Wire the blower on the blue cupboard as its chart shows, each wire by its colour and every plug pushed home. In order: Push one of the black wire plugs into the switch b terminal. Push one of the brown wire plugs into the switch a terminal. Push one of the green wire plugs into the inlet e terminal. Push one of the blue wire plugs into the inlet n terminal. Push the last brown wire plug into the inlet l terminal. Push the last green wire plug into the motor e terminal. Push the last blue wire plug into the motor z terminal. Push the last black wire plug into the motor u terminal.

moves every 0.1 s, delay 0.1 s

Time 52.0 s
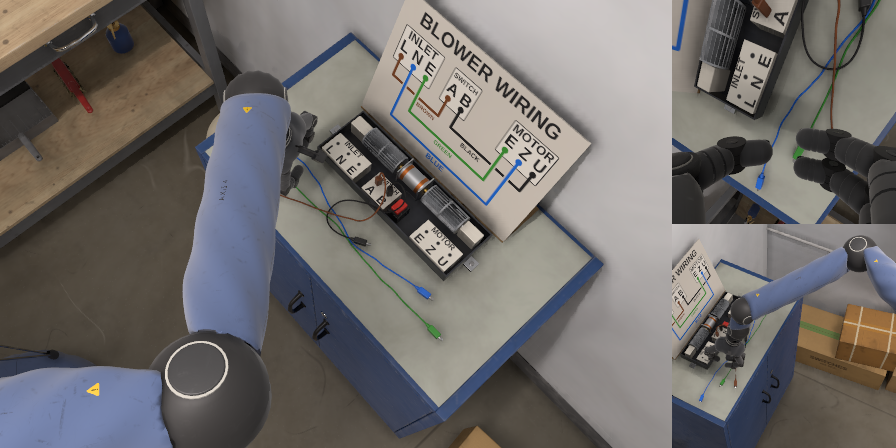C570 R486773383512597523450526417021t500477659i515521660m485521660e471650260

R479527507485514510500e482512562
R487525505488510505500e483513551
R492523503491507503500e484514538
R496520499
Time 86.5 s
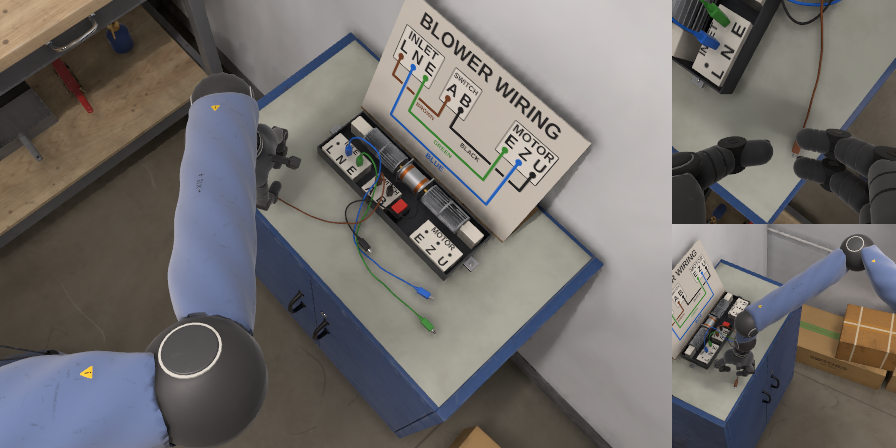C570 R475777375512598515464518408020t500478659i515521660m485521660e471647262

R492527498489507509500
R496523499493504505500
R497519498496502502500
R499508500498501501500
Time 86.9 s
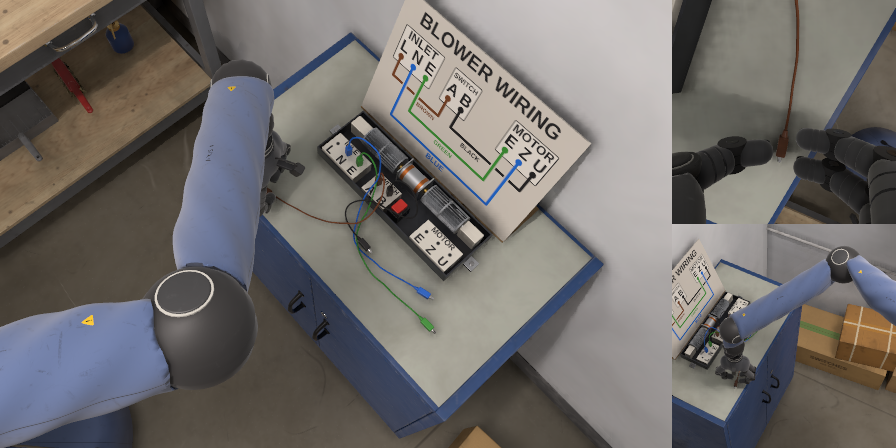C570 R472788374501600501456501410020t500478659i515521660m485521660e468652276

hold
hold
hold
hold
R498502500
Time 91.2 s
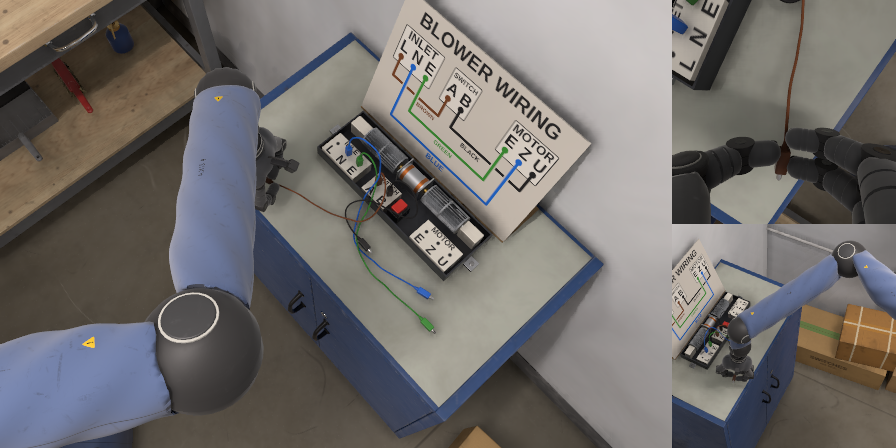C570 R474781376514598512465516408005t500485658i515511660m485514660e469650270

R510478510512490478500t500504498i500497499m500496498
R512482512510490475500e503494492
R513484512508490474500m500495498
R514484513505491473500t500504498i500496498
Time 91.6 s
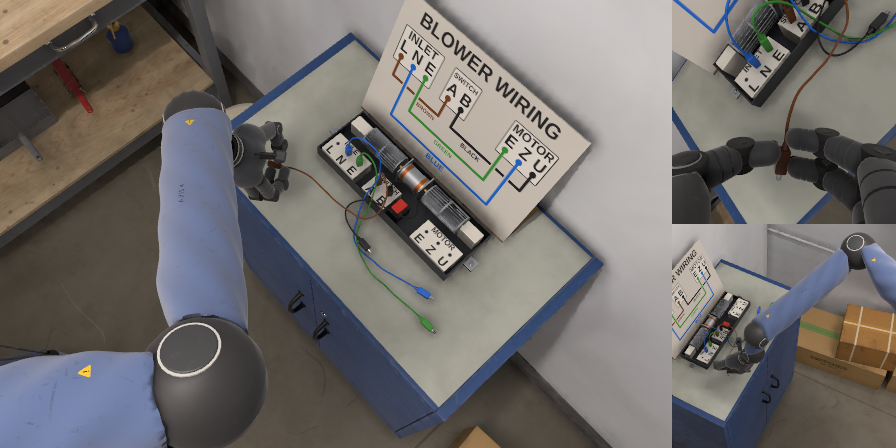C570 R480773380541586530488538408004t500485658i515511660m485514660e471646262

R515485512503493472500
R515489513501494471500
R515493513499495471500
R515498515497497470500
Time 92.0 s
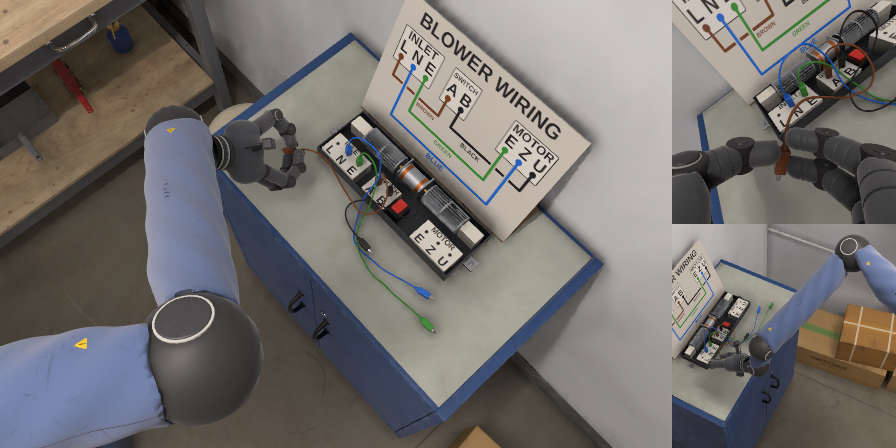C570 R487767385567564537513540409004t500485658i515510660m485513660e470645267

R516501516495499470500
R516504516493501470500
R517505516492502470500
R516506515491504471500
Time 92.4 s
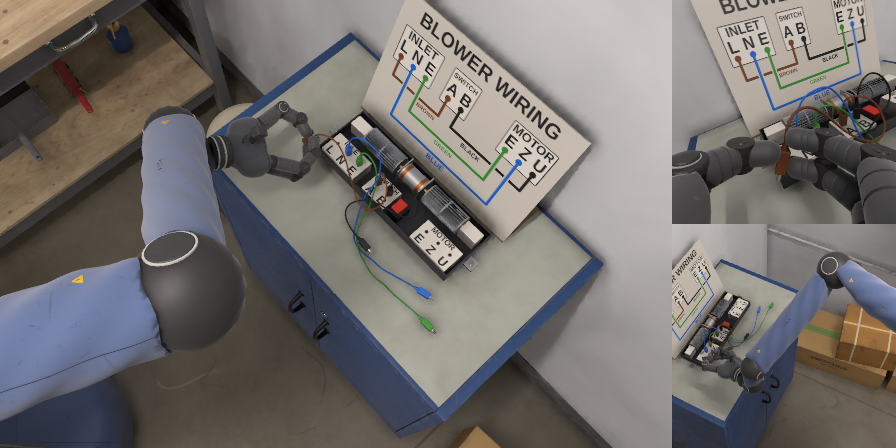C570 R496767392587536534527523407004t500485658i515510660m485513660e465652285

R516507514490505473500
R514511511491506477500
R513513509493505481500
R511515506495504486500
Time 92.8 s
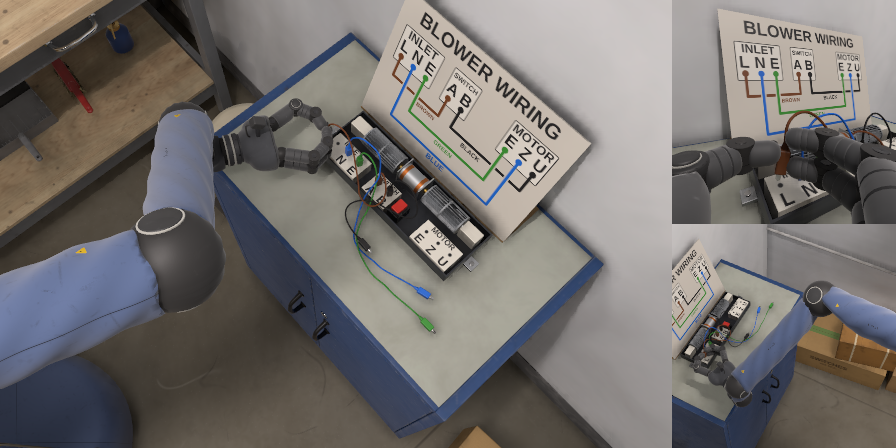C570 R504770397596508525525501403004t500485658i515510660m485513660e456671299

R509514504496503490500
R505512502497502495500
R503507501499501497500
R501503500m500496498
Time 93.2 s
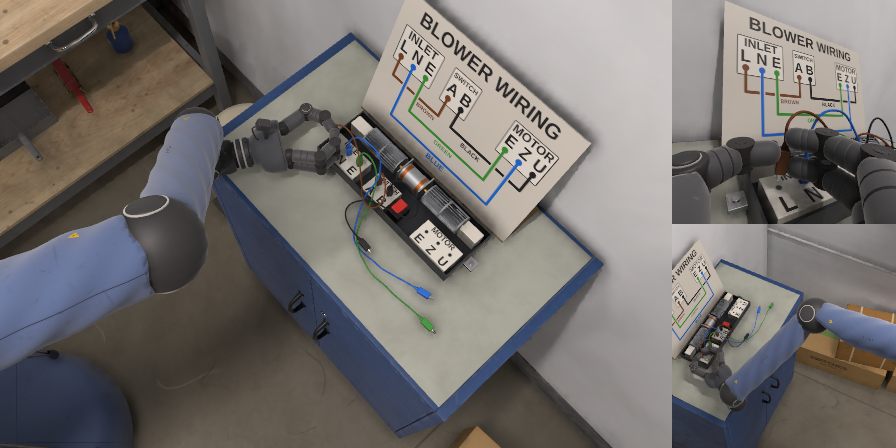C570 R508776399598498522522493403004t500485658i515510660m485513660e448681307

Rt500503499i500498499m500497499
hold
hold
hold
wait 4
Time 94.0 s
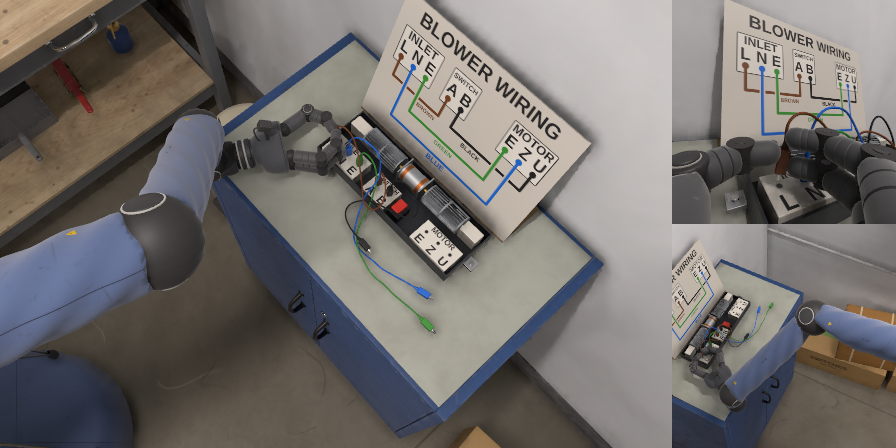C570 R508777399598497522521493403004t500485658i515511660m485514661e447682309

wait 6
R498500499497500500500
R499502499494500499500
R499503499495500499500
R499504500
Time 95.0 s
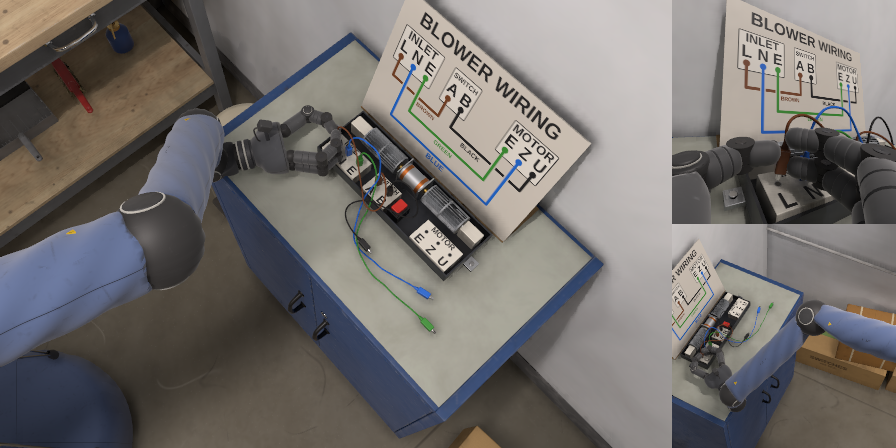C570 R508777398598498522522489403004t500485658i515511660m485514661e447682309

R498504500499500500500
R498502500
R498501499
Rt500504498i500497499m500496498
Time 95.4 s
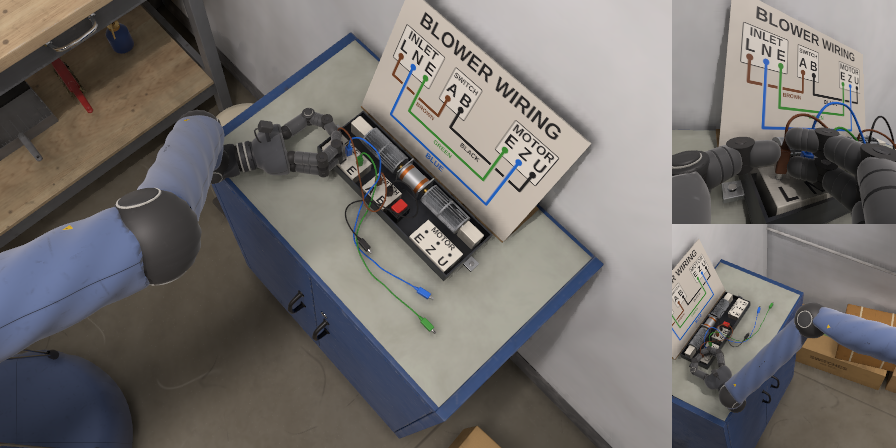C570 R508779399598498522522486403005t500485658i515511660m485514661e446683311

Rm500495498
Rt500505497i500496498m500495497
Rt500506497i500495498m500494497
R498502499t500511494i500491495m500490495
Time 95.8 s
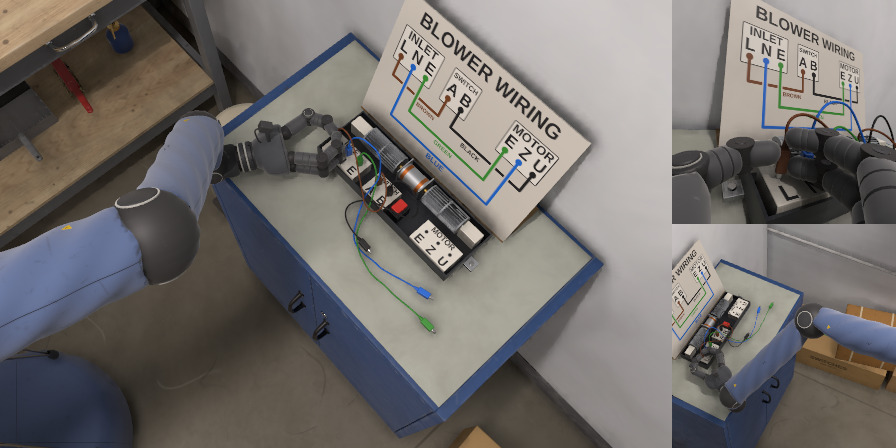C570 R508779399598498522522486403004t500485658i515511660m485514661e446683311

R498504499t500514492i500489494m500488493
R498506498i500489494m500487493
R498508498
R497510498t500513492i500488494
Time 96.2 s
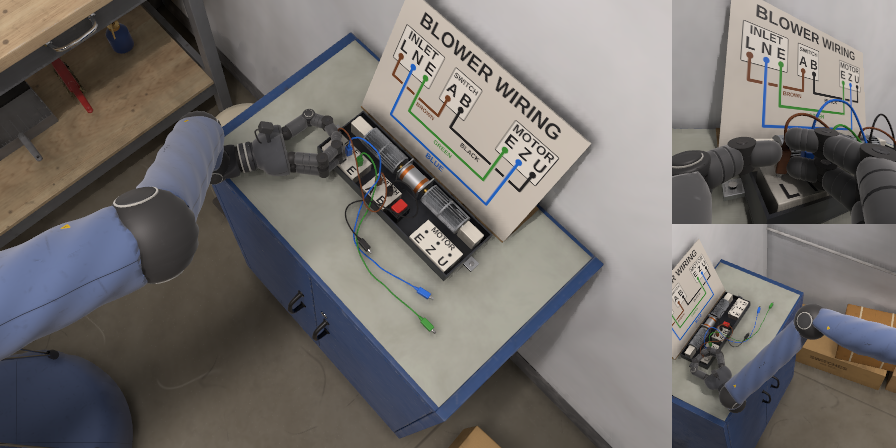C570 R508780399598498522521486403003t500487658i515510660m485513660e445683311

R497510499
hold
hold
hold
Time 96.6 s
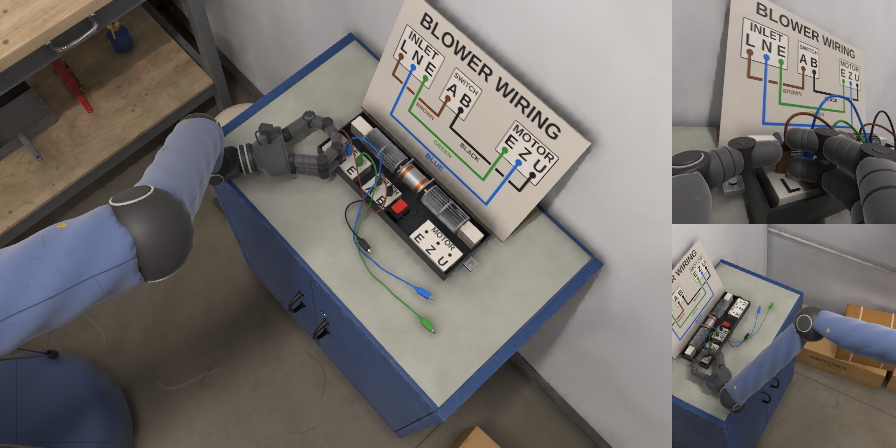C570 R508781398598498522521487403003t500487658i515510660m485513661e444684312

R497506499t500511494i500491496m500490495
R498504499t500508496i500493497m500492496
R498502499t500506497i500495498m500494497
R498499499t500504497m500495497
R498497499t500503498i500496498
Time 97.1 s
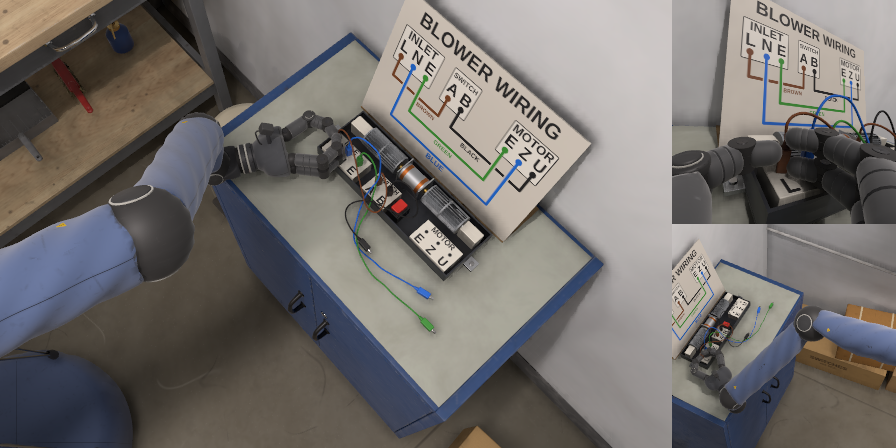C570 R508781399598498522522486403003t500486659i515510660m485514661e444684312

R498496499i500497499m500496498
R498496499t500503499
Rt500503499
Rt500502499i500498499
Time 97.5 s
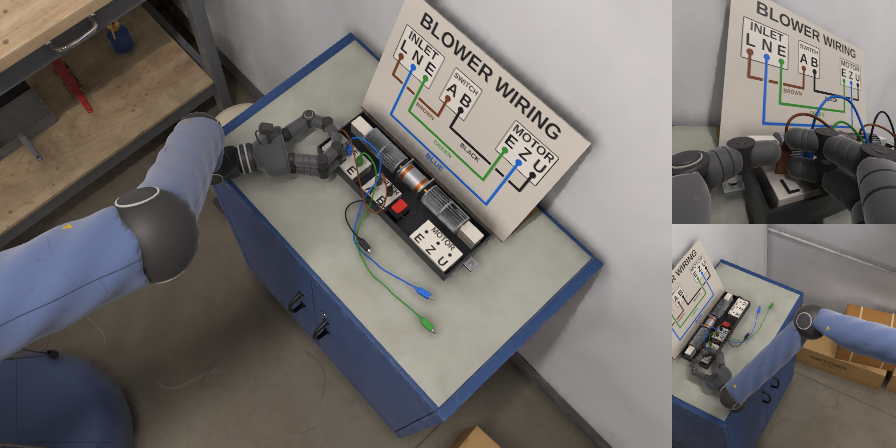C570 R508781398598499522522486403004t500485659i515510660m485514661e445684311

Rm500497498
Rm500497499
Rt500500499i500501500m500499499
Rt500496500i500506500m500504499
Rt500493500i500510500m500506499
Rm500506499
hold
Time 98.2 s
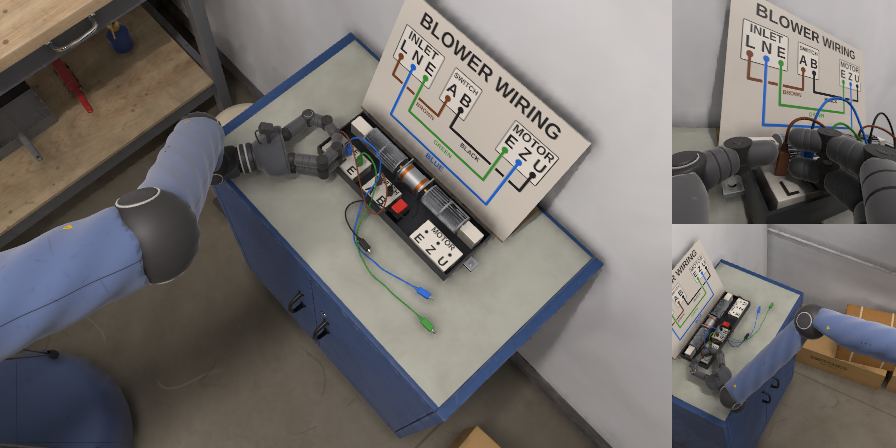C570 R508781398598498522522486403011t500482659i515515660m485516660e445684311

hold
hold
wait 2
R498498499
R496497498
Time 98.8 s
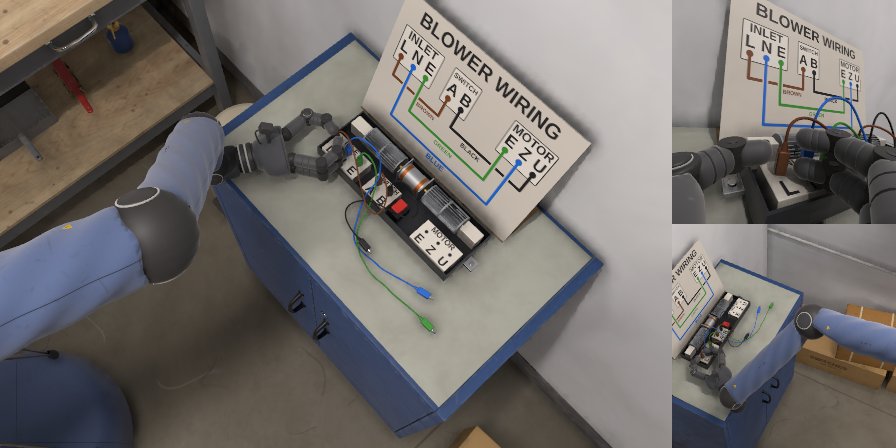C570 R508781398598498522522486403020t500478659i515520660m485520660e445684311

R493496498501500501500
R488493497504499503500
R484487495507498507500
R481480493513497512500
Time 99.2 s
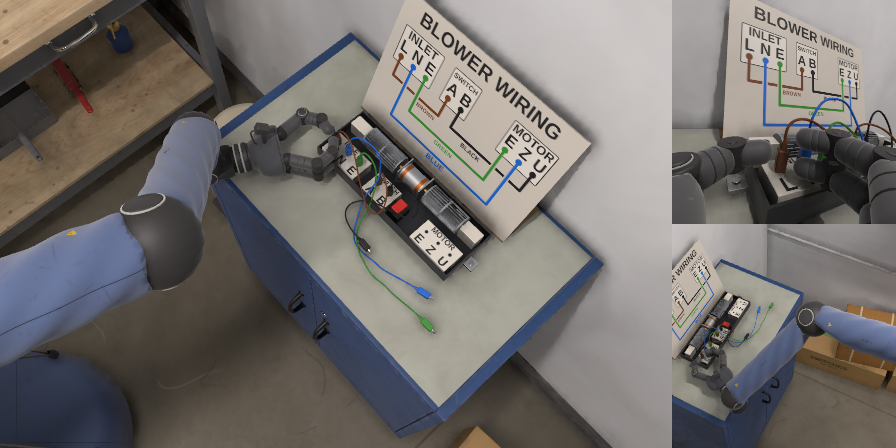C570 R505779398597501523523490403020t500478659i515520660m485520660e447683309

R481475492519496518500
R484476489524496523500
R489480487526496525500
R494486484527498527500
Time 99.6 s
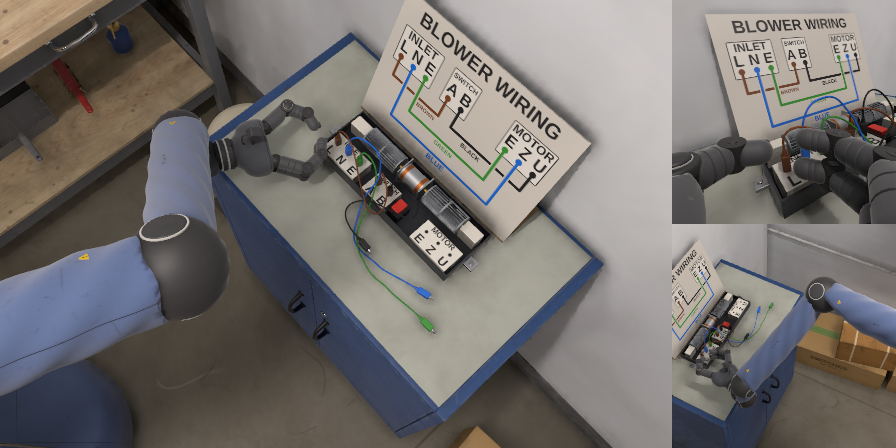C570 R499771394594518530526525407020t500478659i515520660m485520660e457670296

R498491482527499528500
R501494480526501530500e518447462
R501495480525503530500e517462454
R501494479525505531500
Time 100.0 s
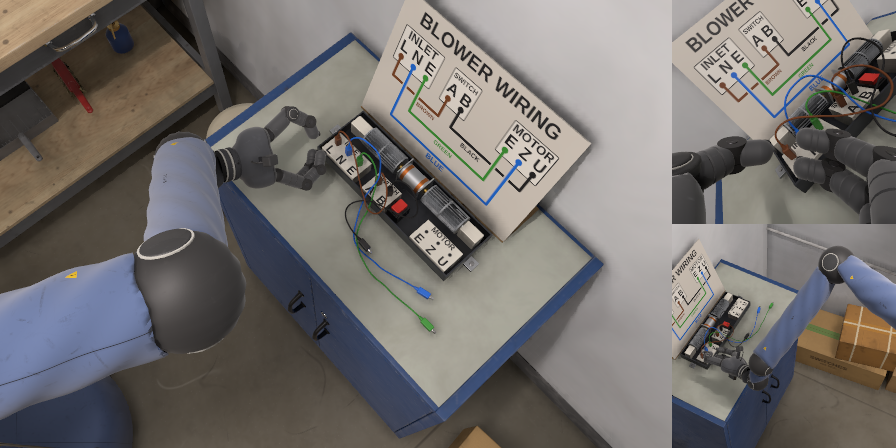C570 R498768387583538541507565425020t500478659i515520660m485520660e465647283

R500495479524506531500
R501494480523508531500e514497435
R501495480522509531500e512504435
R501495480521511532500e508507437
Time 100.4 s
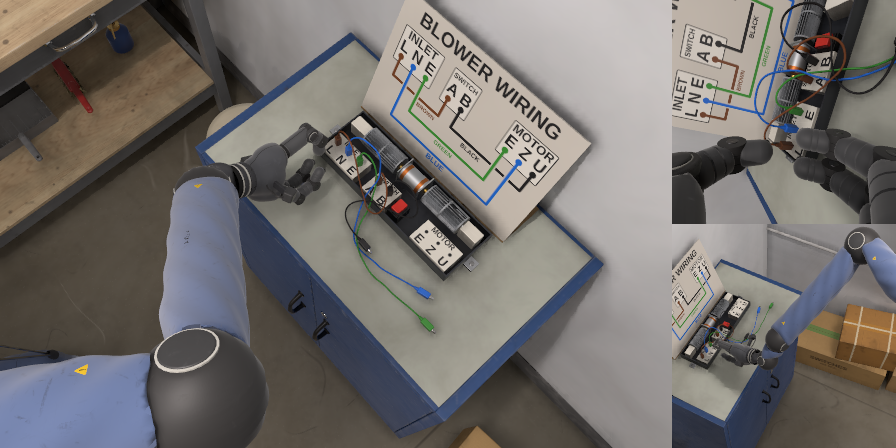C570 R498767379568555549468582453020t500478659i515520660m485520660e472641258

R502496478520513533500e506508439
R501495479518515533500e503507447
R502495479517517533500e500508452
R501496479515519533500e498508459
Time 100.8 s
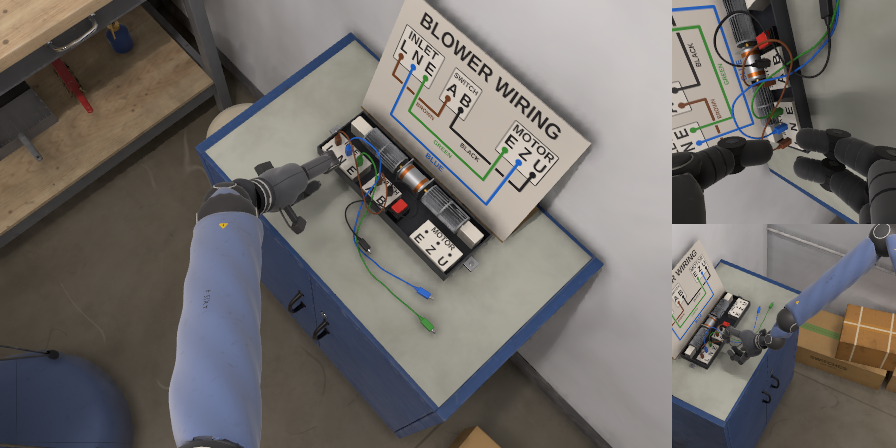C570 R498766371551567554427567486020t500478659i515520660m485520660e473644235

R502495479513521533500e498506464
R502496480511522532500e498502472
R504498480509524532500
R506499482507525531500
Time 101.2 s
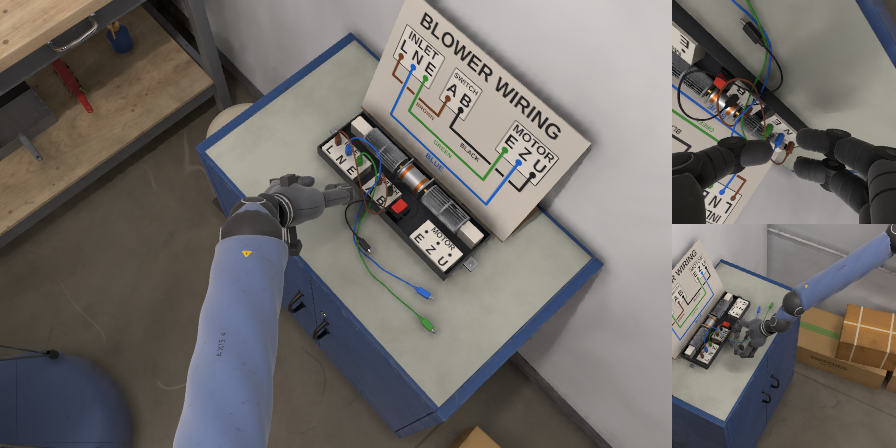C570 R499765363535576555406527522020t500478659i515521660m485521660e472646219

R508502483505527531500
R511504485503529530500
R512506487501529528500e501503506
R513507489499530527500
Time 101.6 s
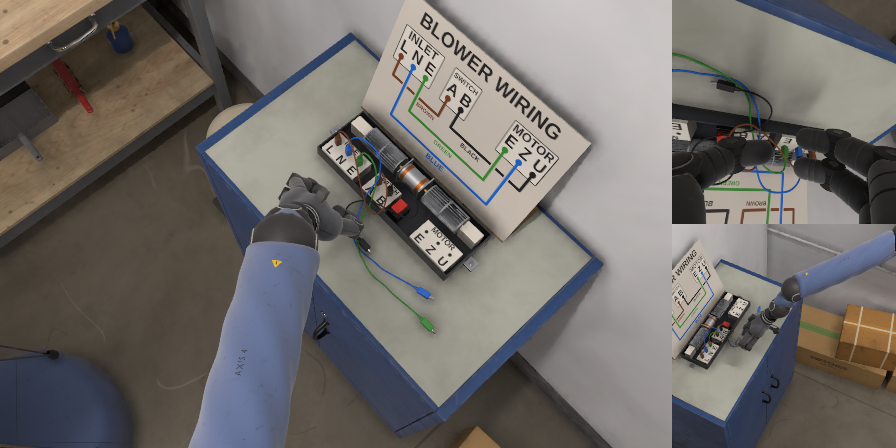C570 R503767356520584550420484559020t500478659i515520660m485521660e471648214

R513506489497532525500
R513505488495533523500
R511507488494534521500
R511506489493535520500e502504525
